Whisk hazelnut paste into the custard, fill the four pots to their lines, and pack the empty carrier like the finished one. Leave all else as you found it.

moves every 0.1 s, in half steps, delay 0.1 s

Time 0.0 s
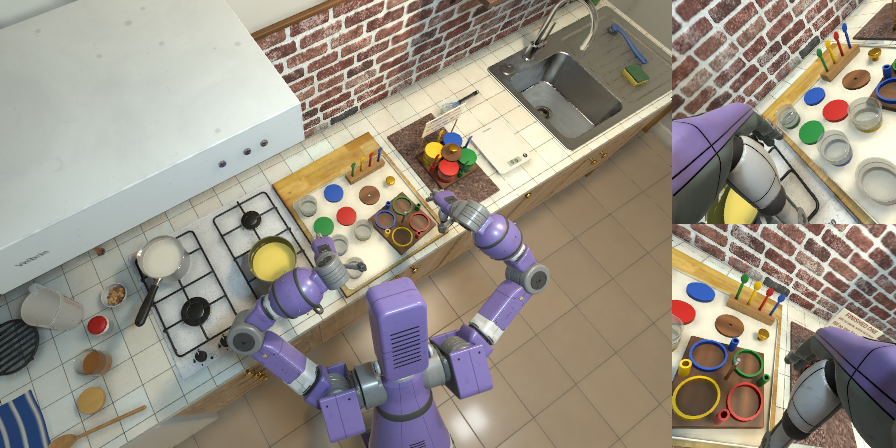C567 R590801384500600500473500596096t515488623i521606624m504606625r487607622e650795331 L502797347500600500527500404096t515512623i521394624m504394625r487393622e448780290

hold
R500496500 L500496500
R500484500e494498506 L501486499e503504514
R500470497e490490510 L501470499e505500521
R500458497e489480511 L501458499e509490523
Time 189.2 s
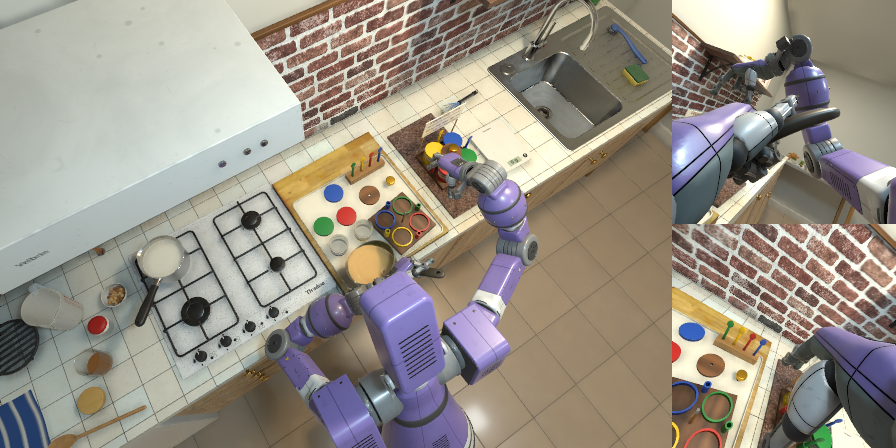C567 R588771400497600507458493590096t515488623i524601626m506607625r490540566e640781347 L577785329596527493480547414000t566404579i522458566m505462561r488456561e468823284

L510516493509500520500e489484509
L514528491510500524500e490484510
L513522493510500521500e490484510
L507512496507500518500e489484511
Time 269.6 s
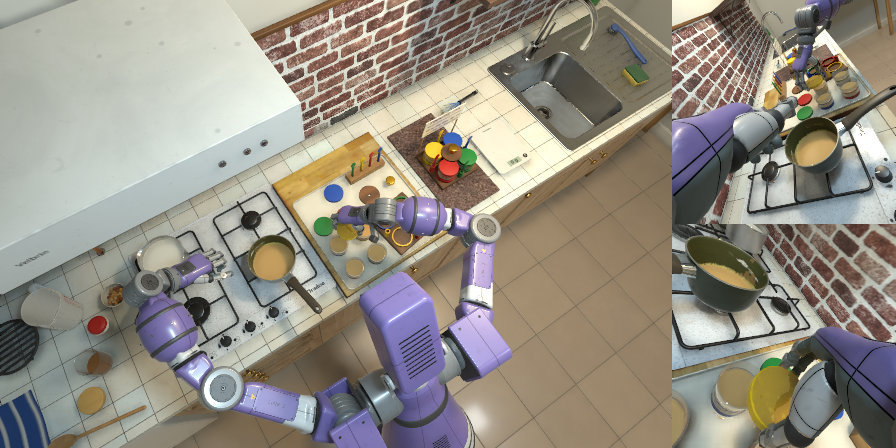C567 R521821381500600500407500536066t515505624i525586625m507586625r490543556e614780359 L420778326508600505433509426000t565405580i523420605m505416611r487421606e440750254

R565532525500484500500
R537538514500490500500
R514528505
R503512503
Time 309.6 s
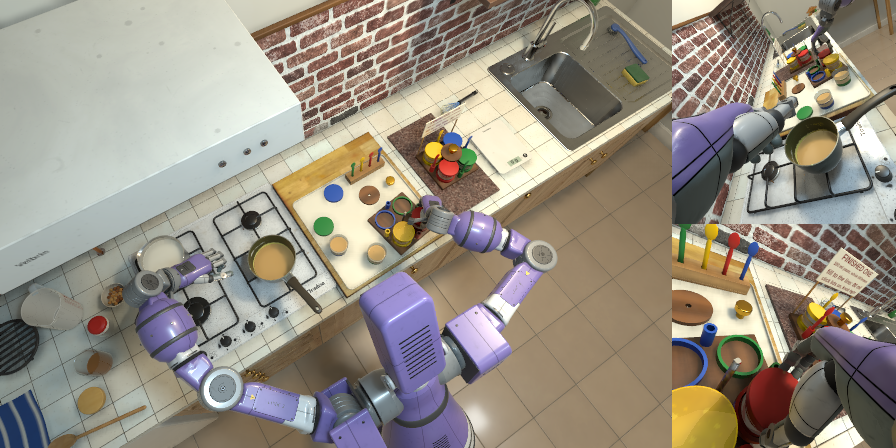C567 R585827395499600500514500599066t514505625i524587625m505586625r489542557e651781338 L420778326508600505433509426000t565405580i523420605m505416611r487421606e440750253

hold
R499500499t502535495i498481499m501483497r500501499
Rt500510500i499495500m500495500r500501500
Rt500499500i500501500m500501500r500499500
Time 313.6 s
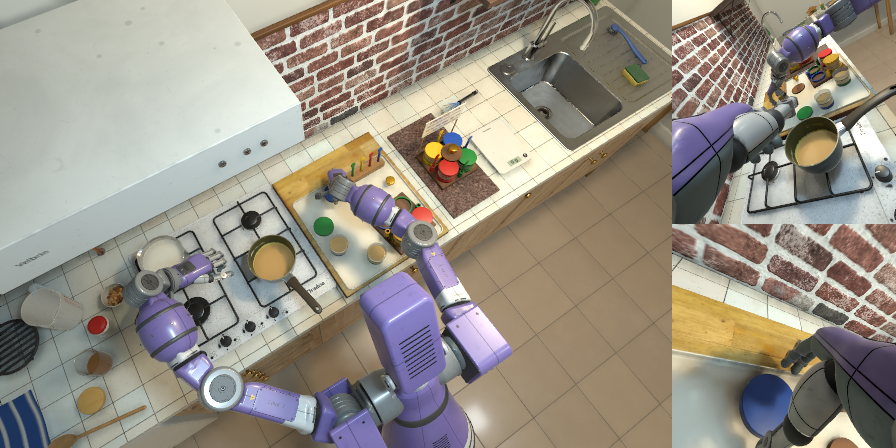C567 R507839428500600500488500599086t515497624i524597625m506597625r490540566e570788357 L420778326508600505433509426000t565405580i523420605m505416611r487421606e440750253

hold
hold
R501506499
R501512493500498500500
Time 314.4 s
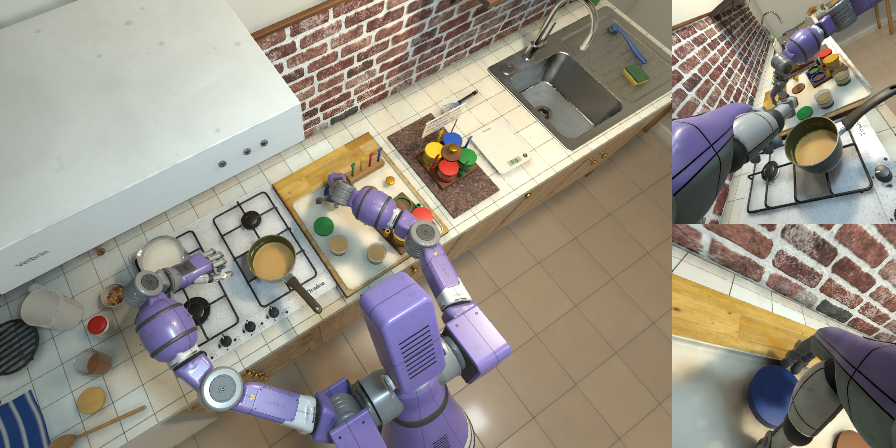C567 R507841425500600500487500599086t515497624i524597625m506597625r490540566e573790358 L419778326508600505433509426000t565405580i523420605m505416611r487421606e440750253

R501506490i500499500m500499500
hold
hold
hold
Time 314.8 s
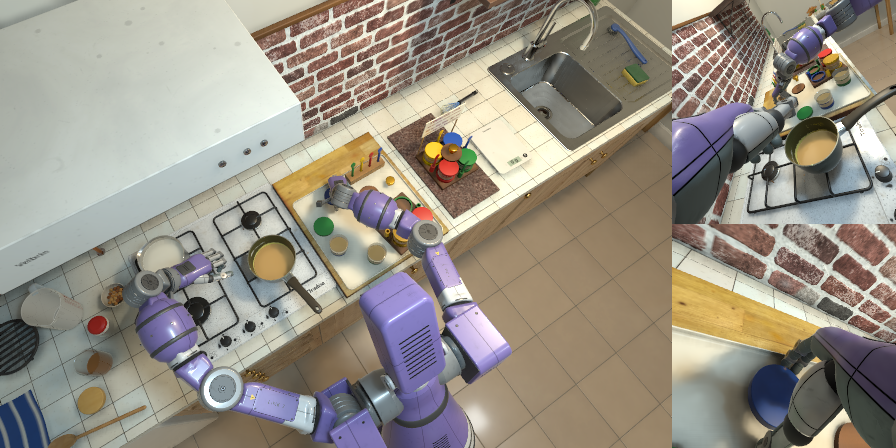C567 R508842423500600500487500599085t515496624i524597625m506597625r490540566e575791358 L419778326508600505433509426000t565405580i523420605m505416611r487421606e440750254

R499500499
R497500497499500501500
R497502497
R499504499
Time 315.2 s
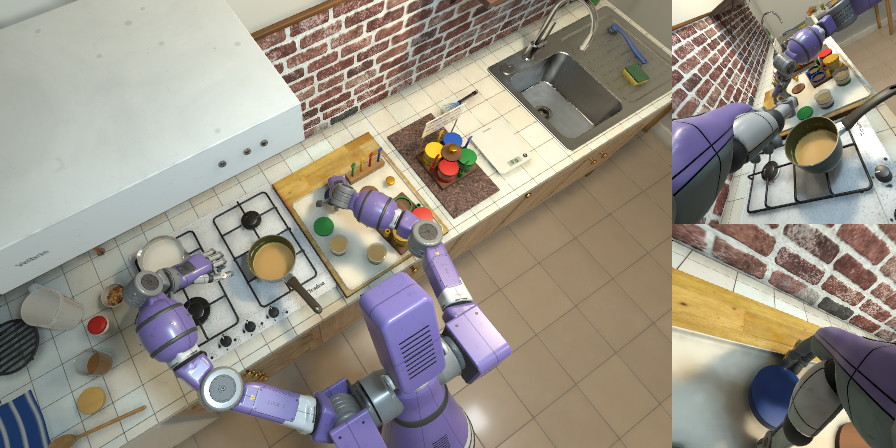C567 R507842423500600500487500599085t515496624i524597625m506597625r490540566e575791358 L420778326508600505433509426000t565405580i523420605m505416611r487421606e440750254

R500506500
R500506500
R500508500
R500500500
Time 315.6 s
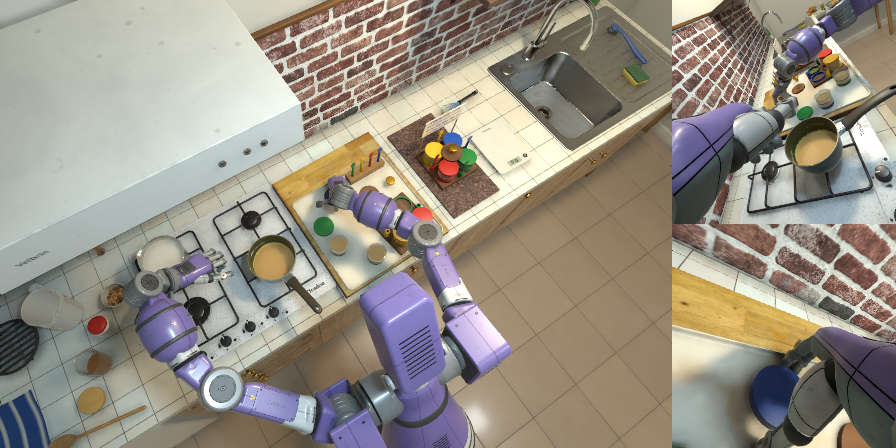C567 R507843423500600500487500599085t515496624i524597625m506597625r490540566e575791358 L420778326508600505433509426000t565405580i523420605m505416611r487421606e440750254

Rm500501500
hold
hold
hold
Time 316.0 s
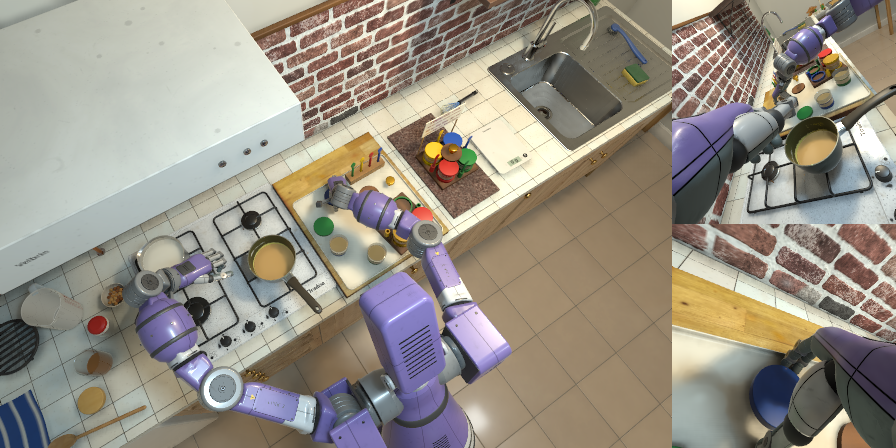C567 R507843423500600500487500599085t515496624i524597625m506597625r490540566e575791358 L419778326508600505433509426000t565405580i523420605m505416611r487421606e440750254

hold
Rt500503500i500498500m500498500
Rt500508500i500493500m500493500
Rt500513500i500487500m500487500
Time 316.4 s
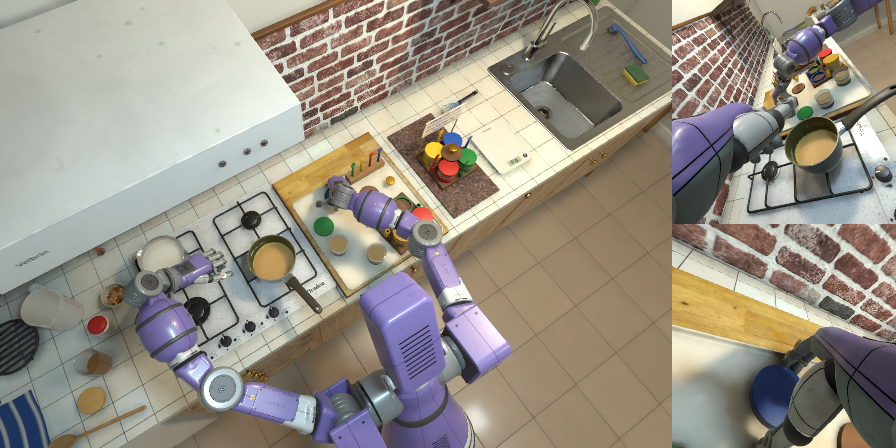C567 R507843423500600500487500599083t515498624i524596625m506596625r490540566e575791358 L420778326508600505433509426000t565405580i523420605m505416611r487421606e440750254

Rt500513500i500487500m500487500
Rt500503500i500499500m500499500
Rt501522499i499493500m500493499r500500498
Rt503540494i498484500m500485498r500500497
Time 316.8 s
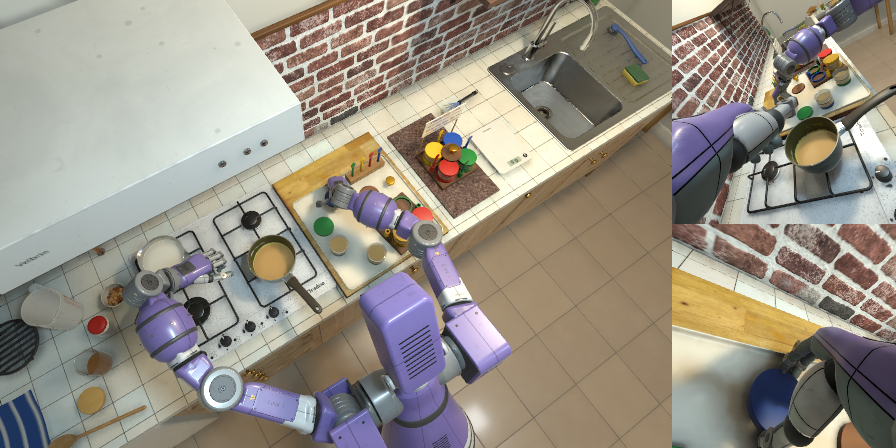C567 R507843423500600500487500599070t515504624i524588625m506589625r490540566e575791358 L420778326508600505433509426000t565405580i523420605m505416611r487421606e440750254

Rt504549489i498476498m500478496
Rr500500497
Rt504548487i498472497m500474495r500500497
hold
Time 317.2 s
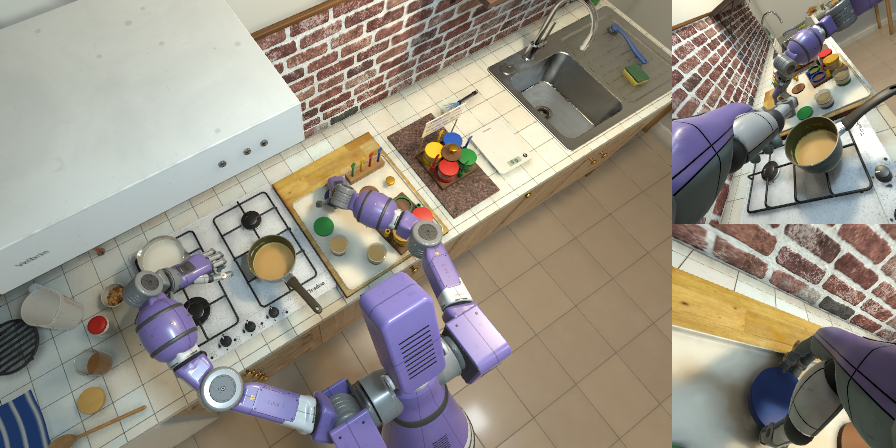C567 R507843423500600500487500599067t515508625i525589625m506590625r490540562e575791358 L420778326508600505433509426000t565405580i523420605m505416611r487421606e440750254

Rr500500497
hold
hold
R500486494t504546488i496474497m500476495r500501498
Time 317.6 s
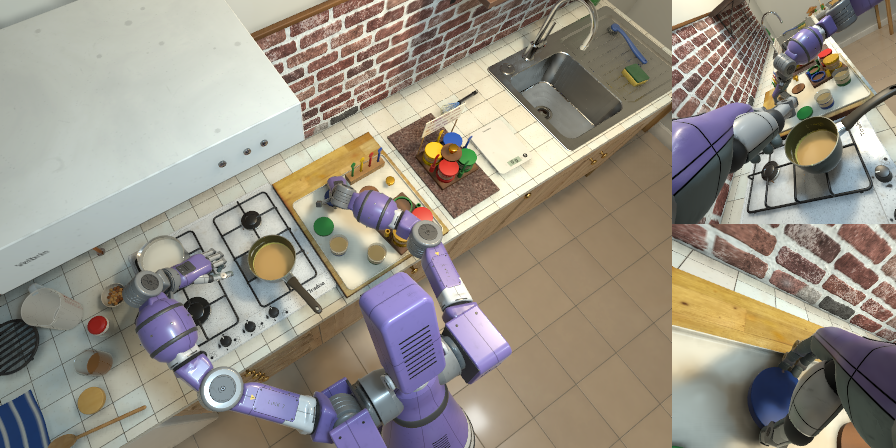C567 R507843423500600499487501599066t515507625i525588626m506589625r490540559e575791358 L420778326508600505433509426000t565405580i523420605m505416611r487421606e440750254

R501466487t503544489i496475497m500477495r500501498
R502454463501498501500t503543490i497476497m500478496
R505454432500496500500t503542490r500501499
R507460412500494500500t503541491i498477498m500479496
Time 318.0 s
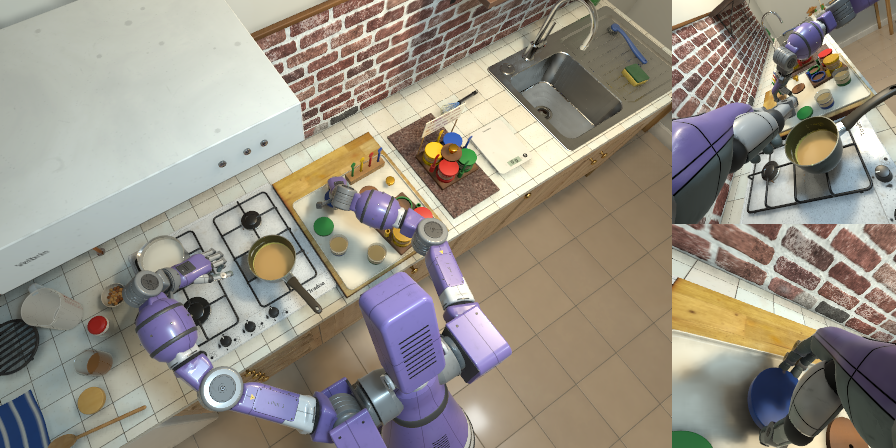C567 R507836417499600500486500599067t515507625i524588625m506589625r490541557e579789359 L419778326508600505433509426000t565405580i523420605m505416611r487421606e440750254

R506460405500492500500t503540491i497478498r500501499e545484508
R506462405499492499500t503540492m500480497r500501499e534482505
R506460402499494499500t503541491e527482504
R507462404499494499500t503544490i498476498m501478496
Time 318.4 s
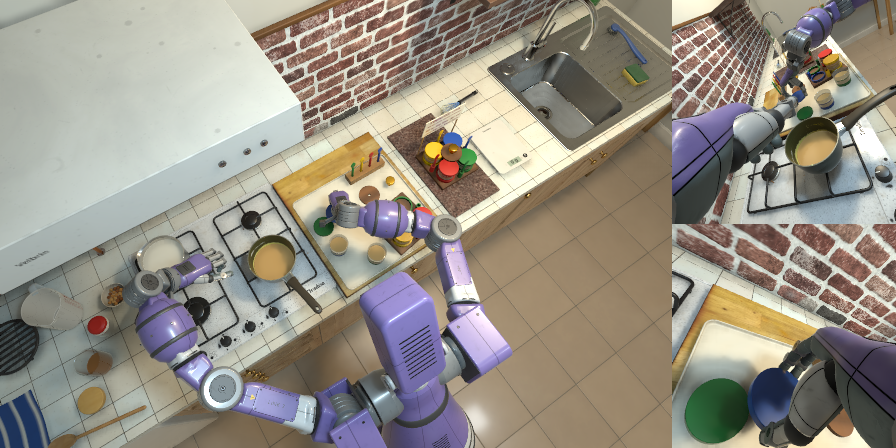C567 R509828398499600501481499598067t515507625i524588625m505589625r490543556e588786361 L420778326508600505433509426000t565405580i523420605m505416611r487421606e440750253

R507462404499492499500
R506472405499492499500t503545489
R506492408499494499500
R503518433499496499500e500506500
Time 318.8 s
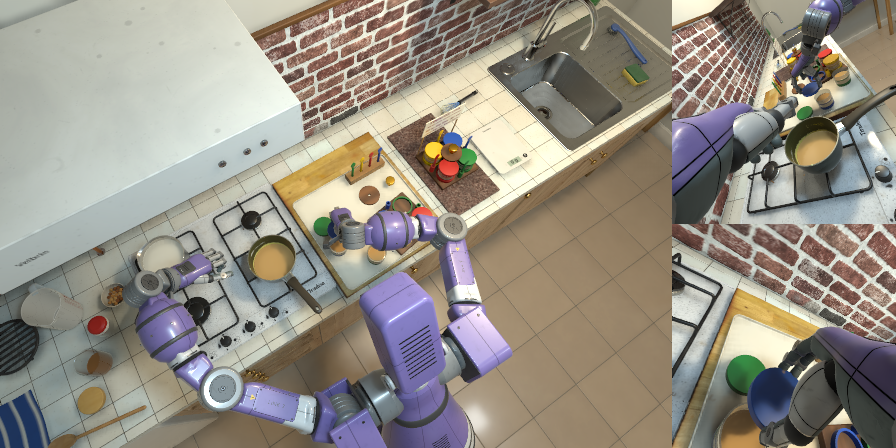C567 R510821378499600501477499597067t515507625i525588625m506589625r490543556e591784362 L420778326508600505433509426000t565405580i523420605m505416611r487421606e440750254

R502536466
R500532492t503543490
R499516499497500500500
R499504499t503541491i497477498m500479496
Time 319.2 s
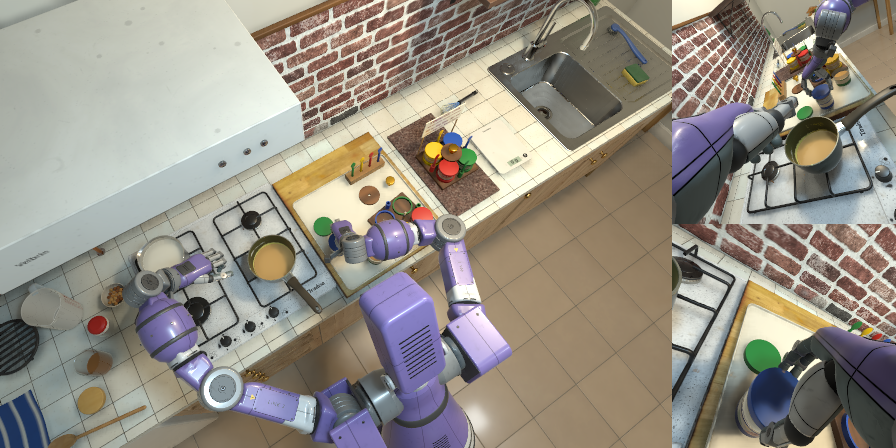C567 R511827372500600501475499597067t515507624i525588625m506589625r490543556e591786361 L420778326508600505433509426000t565405580i523420605m505416611r487421606e440750254

Rt504543490i497476498m500478496
Rt504546489i497475497m500477496
R500500497507498501500t504548487i497474497m500476495
R503502491514498503500t504549487i497473497
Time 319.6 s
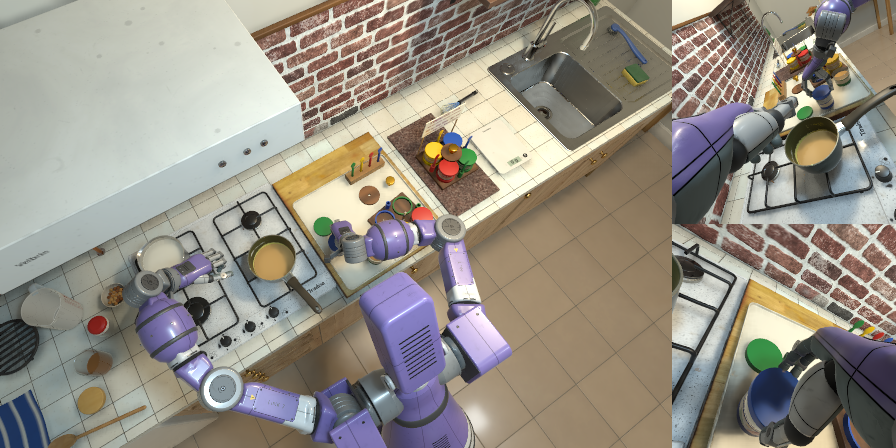C567 R511827371500600501475499597067t515507625i525588625m506589625r490543556e591787361 L420778326508600505433509426000t565405580i523420605m505416611r487421606e440750254

R503504489521498504500
R501502490523500505500m500475495
R501504493517500505500
R501506499
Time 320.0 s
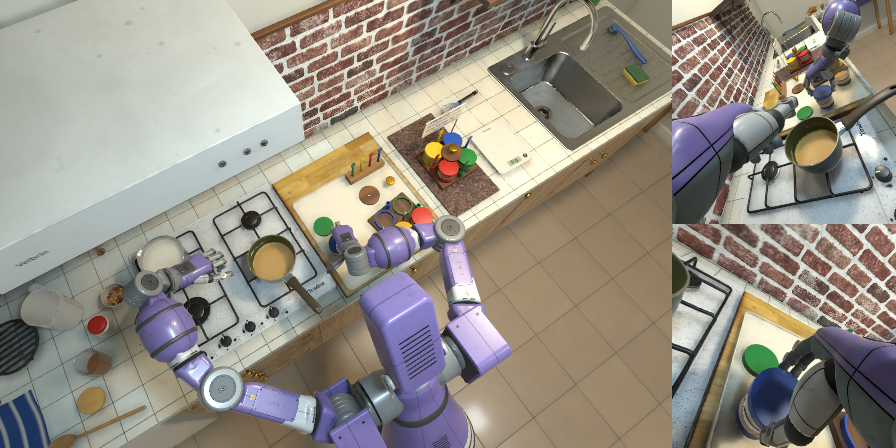C567 R511827370496599515475484595066t515507625i525588625m506589625r490543556e592788361 L420778326508600505433509426000t565405580i523420605m505416611r487421606e440750254

R500506503
R499504507
R497502509499500499500
R497502509494500497500
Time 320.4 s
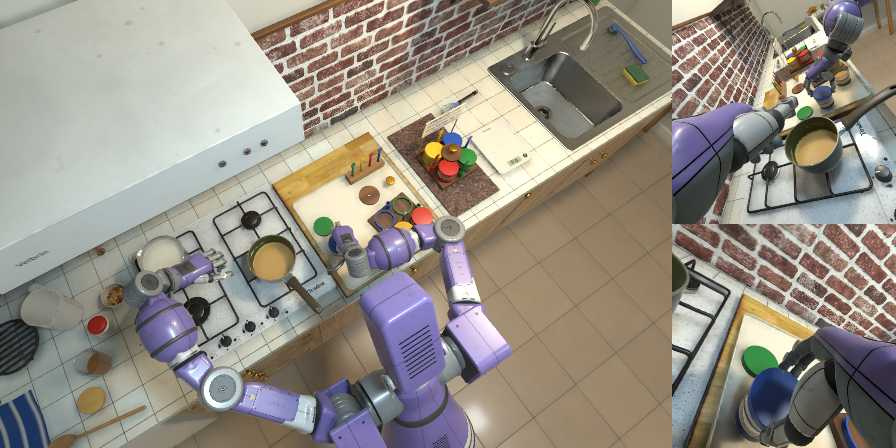C567 R511829371496599516475483595066t515507625i525588625m506589625r490543556e592789361 L420778326508600505433509426000t565405580i523420605m505416611r487421606e440750254

R499504507489500497500
R499506507484500496500
R499506507482500496500
R497506506482500496500
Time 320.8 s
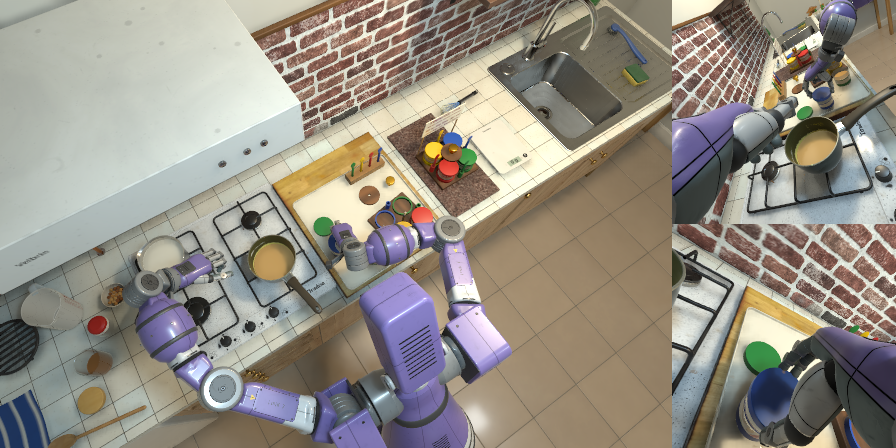C567 R511829372498600508474492596066t515507625i525588625m506589625r490543556e592789361 L420778326508600505433509426000t565405580i523420605m505416611r487421606e440750254

R499506504487500496500
hold
R500500500
hold
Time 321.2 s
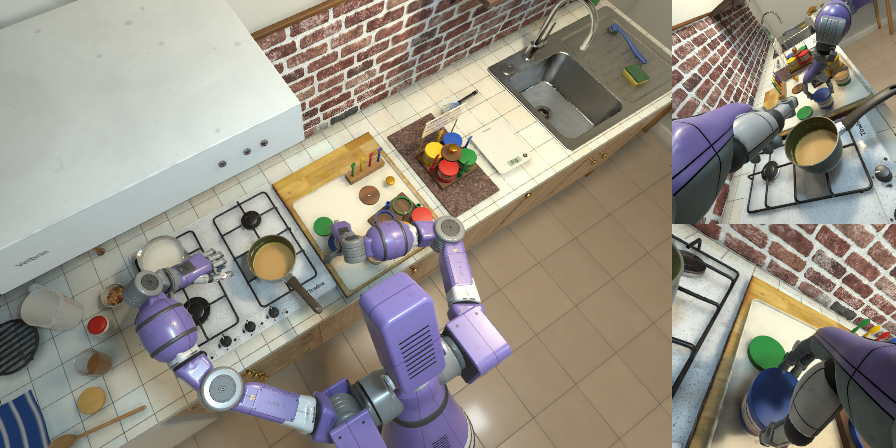C567 R510830372500600500474500597066t515507625i525588625m506589625r490543556e591789361 L420778326508600505433509426000t565405580i523420605m505416611r487421606e440750254

Rt504547488i496474497m500477495
Rt502524498i498488500m500489499
Rt500499500i501500500m500500501
Ri501501500m500501500
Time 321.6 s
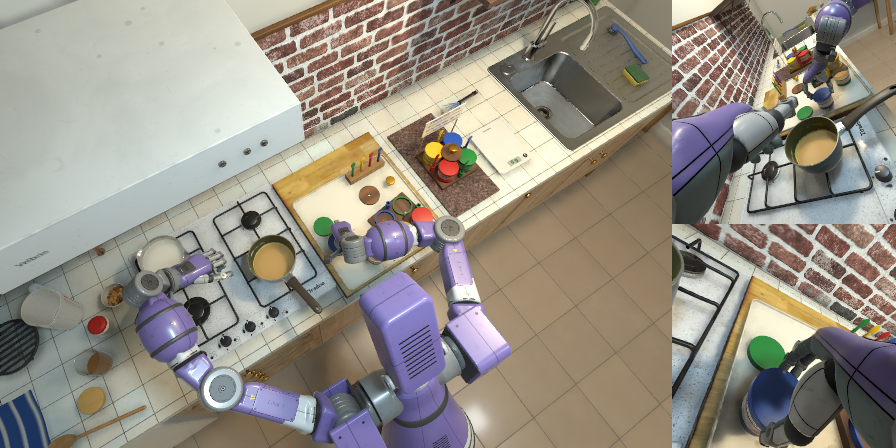C567 R510830372500600500474500597067t515506625i524588625m506589625r490543556e592789361 L419778326508600505433509426000t565405580i523420605m505416611r487421606e440750254

Rt500499500i500502500m500502500
Rt500499500i500502500m500502500
Rt500498500i500503500m500503500
Rt500490499i500508500m500508500r500498504
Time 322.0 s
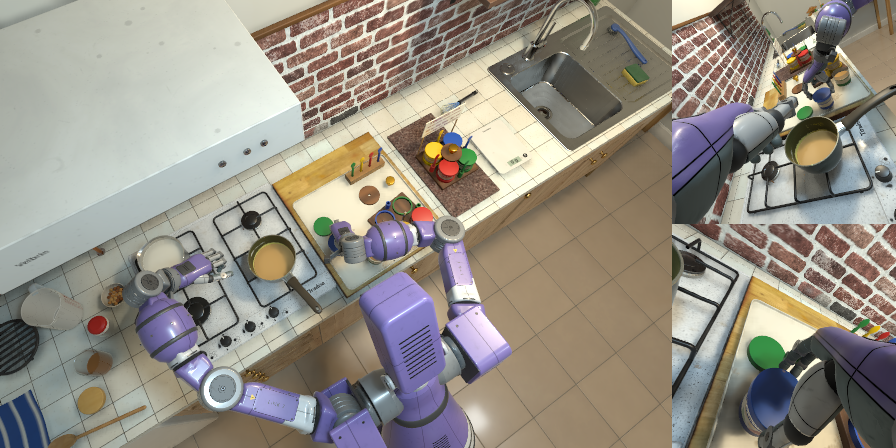C567 R510830372500600501474500597073t515503624i525591625m506592626r490543556e592789361 L420778326508600505433509426000t565405580i523420605m505416611r487421606e440750254

Rt500489500i499508501m500512500r500497506
Rt500493500i499508500m500508500r500498508
Ri499502500m500502500
Rt500502500i499498500m500497500r500500504
